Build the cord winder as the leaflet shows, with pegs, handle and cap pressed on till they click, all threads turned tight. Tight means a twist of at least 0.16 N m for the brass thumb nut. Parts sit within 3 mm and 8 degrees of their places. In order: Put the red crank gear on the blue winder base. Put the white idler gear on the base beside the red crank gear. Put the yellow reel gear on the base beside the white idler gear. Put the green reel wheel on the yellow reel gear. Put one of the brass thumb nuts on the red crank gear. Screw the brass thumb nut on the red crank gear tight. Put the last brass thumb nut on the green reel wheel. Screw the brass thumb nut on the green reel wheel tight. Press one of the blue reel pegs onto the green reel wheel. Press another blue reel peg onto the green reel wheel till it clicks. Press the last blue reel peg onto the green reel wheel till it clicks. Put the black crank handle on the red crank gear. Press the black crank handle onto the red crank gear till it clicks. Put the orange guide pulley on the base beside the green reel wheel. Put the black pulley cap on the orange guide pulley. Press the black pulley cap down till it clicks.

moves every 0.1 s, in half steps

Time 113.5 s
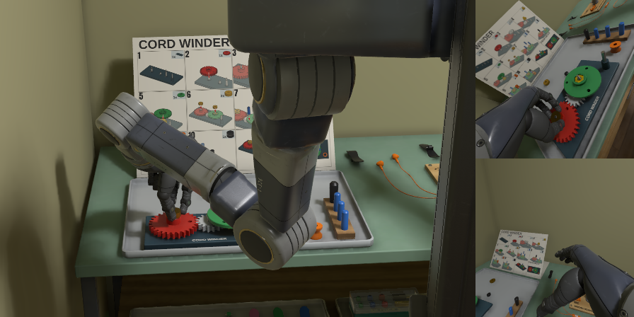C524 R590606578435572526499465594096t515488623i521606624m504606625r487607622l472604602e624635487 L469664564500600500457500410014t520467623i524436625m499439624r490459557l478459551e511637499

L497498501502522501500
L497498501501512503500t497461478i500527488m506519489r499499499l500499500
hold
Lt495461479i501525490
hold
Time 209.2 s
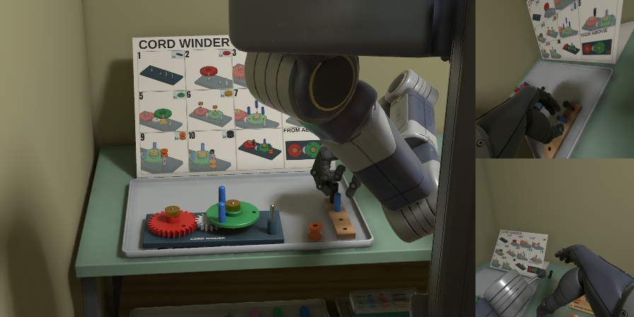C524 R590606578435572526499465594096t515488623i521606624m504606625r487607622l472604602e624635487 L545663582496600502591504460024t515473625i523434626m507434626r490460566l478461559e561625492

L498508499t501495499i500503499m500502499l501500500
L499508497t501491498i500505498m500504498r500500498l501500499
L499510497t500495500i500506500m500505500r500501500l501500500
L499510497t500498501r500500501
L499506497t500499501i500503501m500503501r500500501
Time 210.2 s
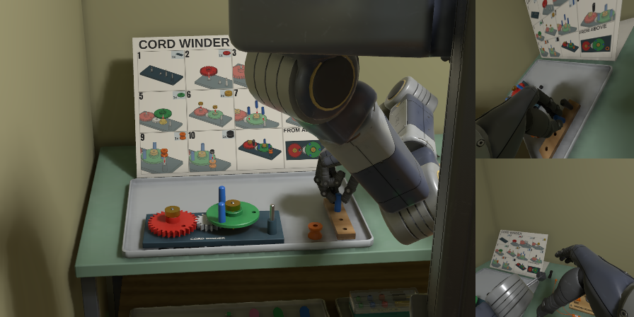C524 R590606578435572526499465594096t515488623i521606624m504606625r487607622l472604602e624635487 L545665582496600502591504460005t515465625i524446626m507443626r490460566l479461559e560625492

Lt501489496i499505497m499505497r500500497l500500498
Lt502485494i498506497m499506497
Lm500506497r500500497l501500497
L499498497i498507497m500507497r500500497
Lt501487496i499508497r500500497l501499497
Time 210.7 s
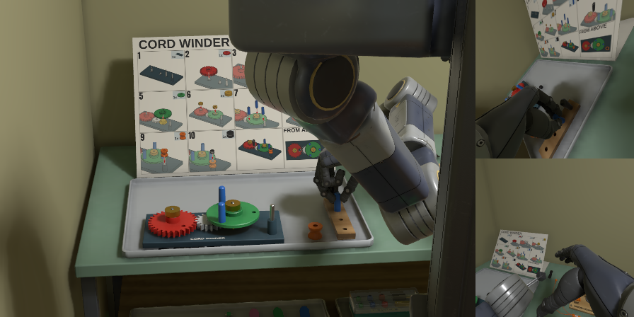C524 R590606578435572526499465594096t515488623i521606624m504606625r487607622l472604602e624635487 L545666582496600502591504460002t515462624i523446625m506444625r490460562l479461556e560625492

Lr500500497
hold
L499492497i498506498r500499497l500500498
L499478497e512490503
L489462495
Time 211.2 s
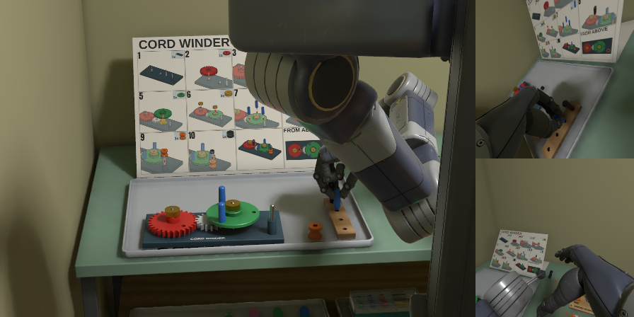C524 R590606578435572526499465594096t515488623i521606624m504606625r487607622l472604602e624635487 L545662582496600502591504460002t515462624i524447625m506443625r490459558l479460553e561625492

L469452487500504500500r500499498l500499498
L456456482500512500500
L456474480499524502500
L458488482501532503500r499499499l500499499
L454492481501536503500
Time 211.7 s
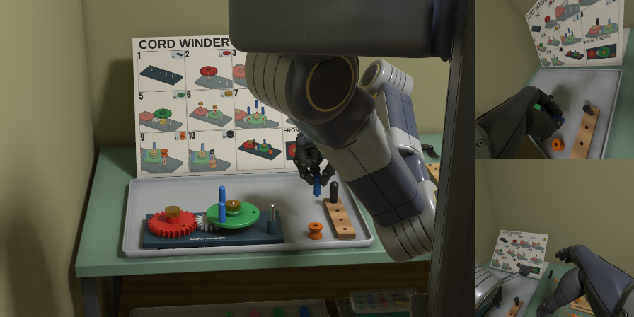C524 R590606578435572526499465594096t515488623i521606624m504606625r487607622l472604602e624635487 L534655578496600503582505443002t515462624i524447625m506443625r490458556l478459551e557629487

L448494479501536503500
L445498477501536503500
L443498476500536500500
L445498477500536500500
L448500480501536503500
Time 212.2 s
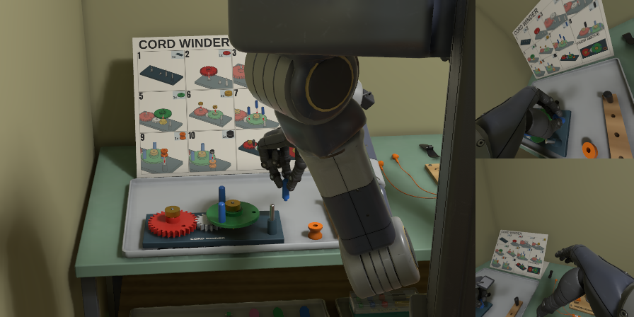C524 R590606578435572526499465594096t515488623i521606624m504606625r487607622l472604602e624635487 L519654572496600505558507418002t515462624i524447625m506443625r490458556l478458551e545638479

L452502480501534503500
L456502482502532501500
L459502483502528501500
L463504485502518501500
L469508485500508500500
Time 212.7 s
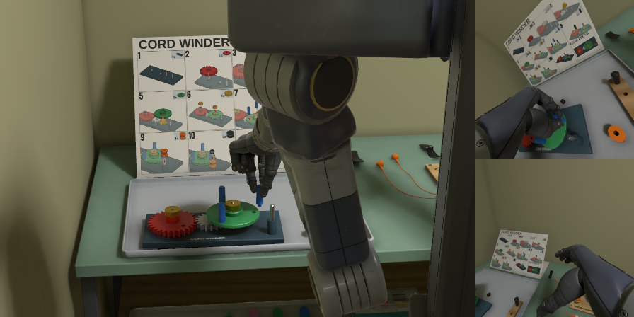C524 R590606578435572526499465594096t515488623i521606624m504606625r487607622l472604602e624635487 L508655568496600507536508407002t515462624i524447625m506443625r490458556l478458551e534643473

L480508490
L490504494
L497502497
hold
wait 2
Lm500508496r500499500
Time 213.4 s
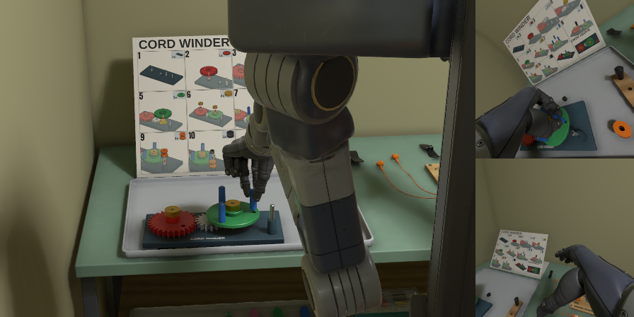C524 R590606578435572526499465594096t515488623i521606624m504606625r487607622l472604602e624635487 L506656567496600507536508407002t515462624i524447625m506443625r490458556l478458551e532643472

hold
hold
hold
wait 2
Lt501483493i498508497m499510495
L502498496t501482493m499511495
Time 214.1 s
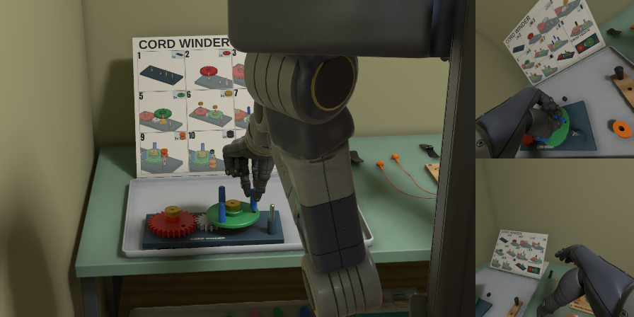C524 R590606578435572526499465594096t515488623i521606624m504606625r487607622l472604602e624635487 L506656567496600507536508407001t515462624i524447625m506443625r490457556l478458551e532643472

Lt501481493
Li498508497
L499502497
L499504497
L501506498
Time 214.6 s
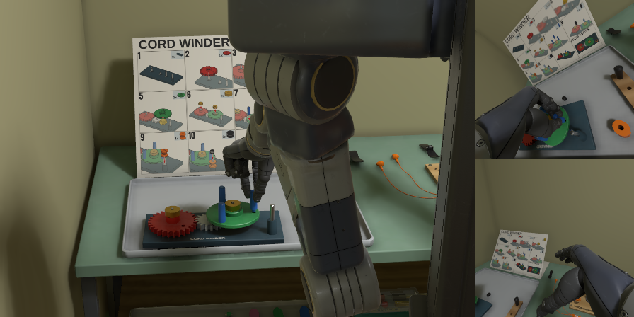C524 R590606578435572526499465594096t515488623i521606624m504606625r487607622l472604602e624635487 L506657567496600507536508407001t515461624i524448625m506443625r490457556l478458551e531643471

L501506498m499512494
L501506498
L502508496
L502510496
L501510498
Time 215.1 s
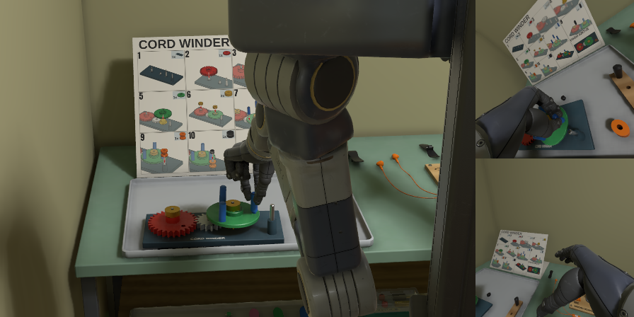C524 R590606578435572526499465594096t515488623i521606624m504606625r487607622l472604602e624635487 L506658567496600507536509407000t515461624i524449625m505443625r490457556l478458551e530644470

hold
hold
hold
hold
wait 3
L501510498
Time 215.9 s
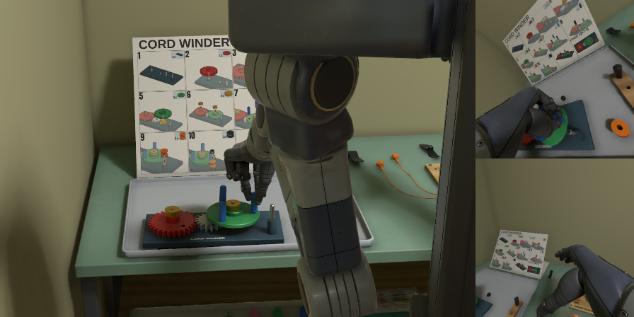C524 R590606578435572526499465594096t515488623i521606624m504606625r487607622l472604602e624635487 L506658567496600507536509407000t515461624i524449625m505443625r490457556l478458551e530644470

hold
L502514496
L501516498
L501518498
L501518498
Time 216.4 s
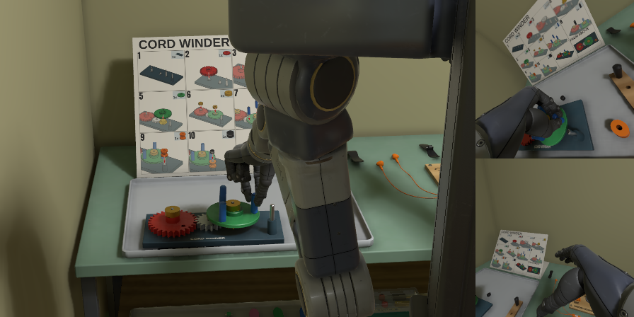C524 R590606577435572526499465594096t515488623i521606624m504606625r487607622l472604602e624635487 L506659567495600508536509407000t515461624i524449625m505443625r490457556l478458551e529644470

L501520498
L501522498
L499524497
L499522497t502482493i497508497m501510496
hold
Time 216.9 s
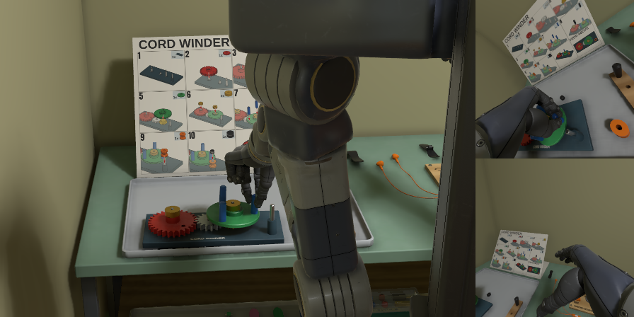C524 R590606577435572526499465594096t515488623i521606624m504606625r487607622l472604602e624635487 L506660567495600509536510407000t515460624i524448625m506443625r490457556l478458551e528644469

hold
hold
L501522498
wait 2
L501518498t502484494
L501512498t502485494i498507496m500510496e508498501
L501506498t501486495i498507497
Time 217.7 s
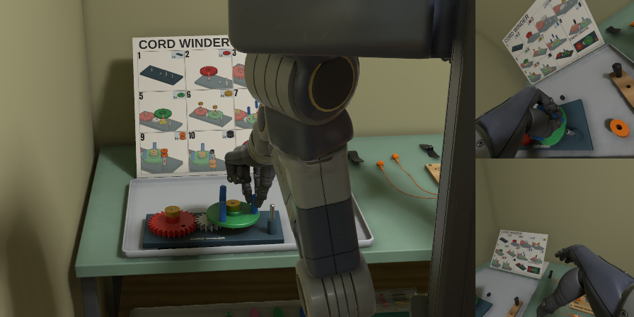C524 R590606578435572526499465594096t515488623i521606624m504606625r487607622l472604602e624635487 L506659567495600508537509407000t515460624i523448625m506442625r490457556l478458551e529644469

L501502498t501487495m500509496
L499498497
L497496497i499507497
L497494497
Lt502488495
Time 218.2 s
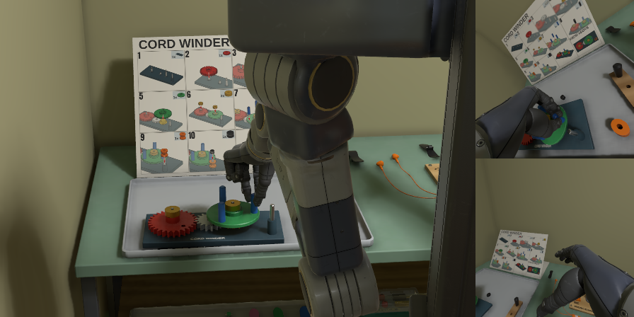C524 R590606578435572526499465594096t515488623i521606624m504606625r487607622l472604602e624635487 L506659567496600507536508407000t515461624i524449625m506442625r490457556l478458551e531644470

L500498500i498505498
hold
L502500501
Lt501491497i498504498m499507497
Lt500497499i500502499m500502499
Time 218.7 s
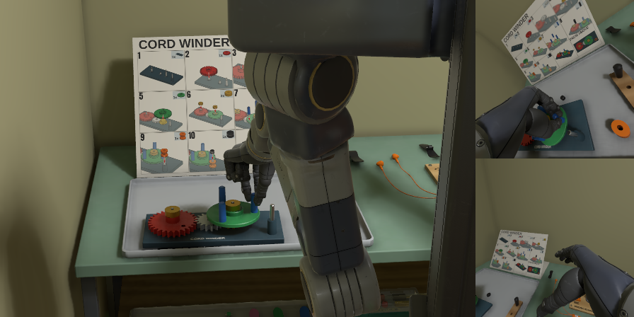C524 R590606578435572526499465594096t515488623i521606624m504606625r487607622l472604602e624635487 L506659567496600507536508407001t516461623i524448625m506442625r490457556l478458551e531643471

Lt500501500i500499500m500499500
Lt500502500i500498500m501498500
Lt500503500i500497500m500497500
L499500497t500504500i500496500m500496500
Lt500505501i501491500m500495500r500502503l500501503
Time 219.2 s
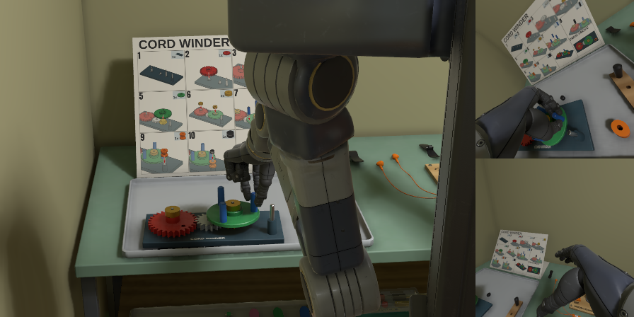C524 R590606578435572526499465594096t515488623i521606624m504606625r487607622l472604602e624635487 L506659567496600507536508407009t515465624i525443625m506438625r490457556l478458551e531643471

Li500490500r500502506
Lt500503501i499491500m500497500r500502506l501502506
Li499498500m500501500r500500502l501501503
Li499502500m500502500r500500502
Lr500500502l500500502
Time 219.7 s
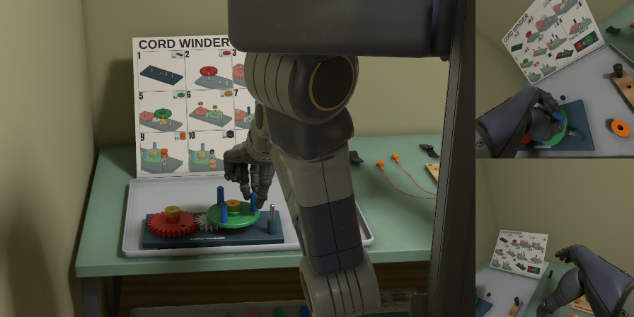C524 R590606578435572526499465594096t515488623i521606624m504606625r487607622l472604602e624635487 L506659567496600507536508407017t515469625i524436625m506436626r490459562l479460556e531643470

Ll500500503
Lr500500502l500500502
Lr500500502l500500502
L501498498
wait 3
L497494501t500497499m500501499
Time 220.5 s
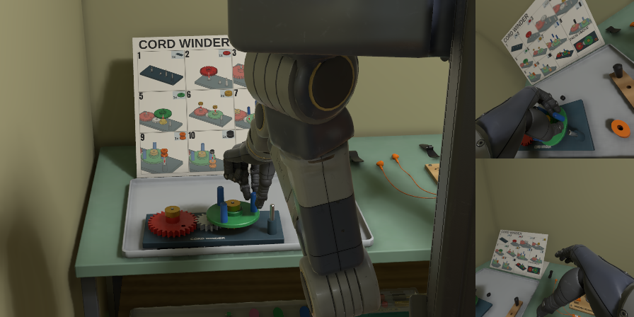C524 R590606578435572526499465594096t515488623i521606624m504606625r487607622l472604602e624635487 L506659567496600507536508407017t515469625i524437625m506437625r490459566l478461560e531643471

L497490503t500493498i500502500m500503499r500500499l501500499
L499492502t500495500i500504500m500505500r500500501l501500500
L500496500
Lt500498501i500504501m500504501
Lt500496500i500504500m500505500
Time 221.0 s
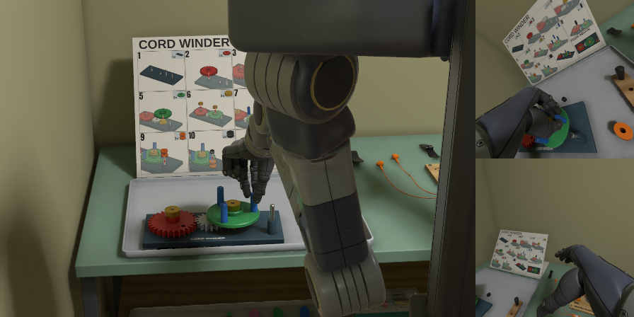C524 R590606578435572526499465594096t515488623i521606624m504606625r487607622l472604602e624635487 L505657568496600507536508407006t515463625i524441626m506442626r490459566l479461559e533643472

Lt500499500i500505500m500506500
Lt500498499i500502499m500502499
Lt500493498i499503499m500502498r500500499l500500499
Lt501487496i499504499m500503498r500500497l500500497
Lt501486495i499505498m500505497
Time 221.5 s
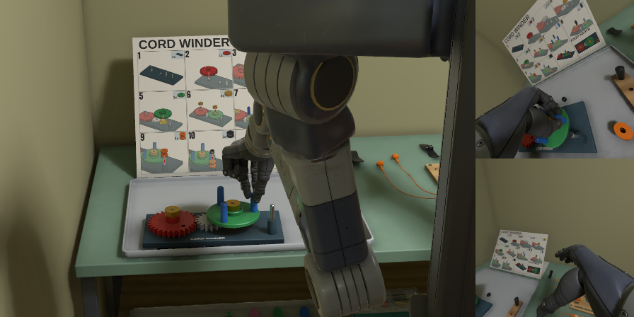C524 R590606578435572526499465594096t515488623i521606624m504606625r487607622l472604602e624635487 L505657568496600507536508407003t515462624i524443626m507444626r490459564l479460558e533643472

Lt501488496i499506498r500500497
L500500496500504500500i498507497m499506497r500500497l501499498
L500500494500508500500l501499498
L500498494500510500500r500500497l501499498
L500498496500510500500l500500498
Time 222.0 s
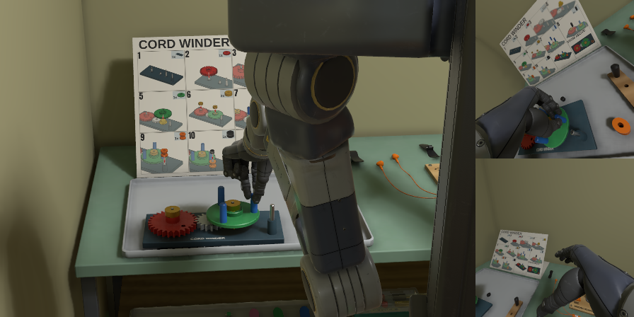C524 R590606578435572526499465594096t515488623i521606624m504606625r487607622l472604602e624635487 L506657567496600507531508405003t515461624i523443625m506444625r490459560l479459554e532643472

Lr500499497l500500498
Lt501491497i499505498m500504498r500500498
Lt500497499i500502499m500501499r500500501l500500501
Lt500501500i500499500m500499500
Lt500502500i500498500m500498500
Lt500503500i500497500m500497500
Lm500497500
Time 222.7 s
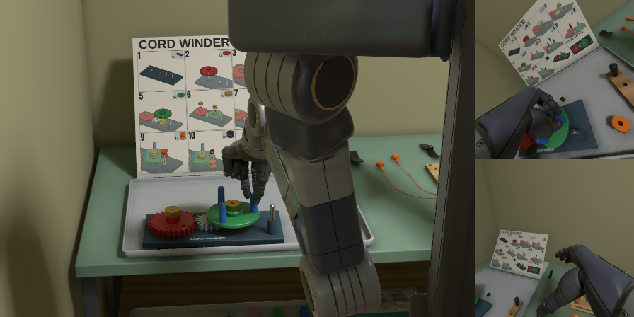C524 R590606578435572526499465594096t515488623i521606624m504606625r487607622l472604602e624635487 L505657567496600507529508405008t515464624i524441625m506442625r490459560l479460554e531643472

Lt500502500
Lt500502500r500500502l500500502
Lr500500504
Lr500500504
Lr500500502l500500502
